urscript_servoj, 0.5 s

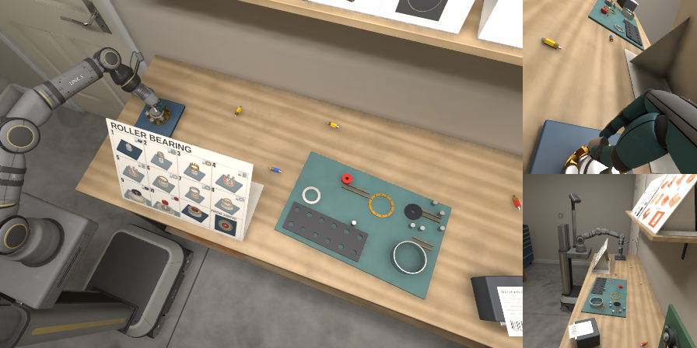R joints -9 59 -31 50 -11 77 114, 600 -159 952, 19 -6 -98, -44 -90 -3, 3, tips 13 27 104, 13 49 106, 6 37 55. Torso joints 544. Base. Camera 170 -740 1871, 32 18 -93, 36 -93 -5
servoj([-0.1520, 1.0222, -0.5446, 0.8703, -0.1849, 1.3498, 1.9817])
rq_move(245)
set_thumb([0.013, 0.027, 0.104])
set_index([0.013, 0.049, 0.106])
set_middle([0.006, 0.037, 0.055])
set_torso([0.544])
set_base([0.000, 0.000, 0.0000])

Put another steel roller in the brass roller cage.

servoj([-0.0356, 1.1769, -0.4914, 0.5284, -0.1905, 1.5531, 1.7067])
rq_move(254)
set_thumb([0.013, 0.034, 0.102])
set_index([0.014, 0.041, 0.103])
